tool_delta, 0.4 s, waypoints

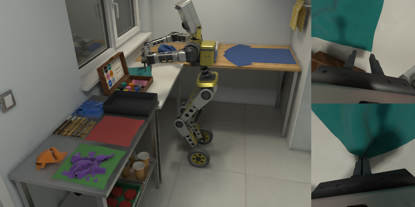R -118 936 2528, 0 100 0, -93 0 36, 2. L -115 889 2297, 0 100 -1, 100 0 2, 39. Base. Camera 959, -3 48 88, 100 5 0

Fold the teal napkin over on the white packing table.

R500500500 L506506526500500498500 B500500500
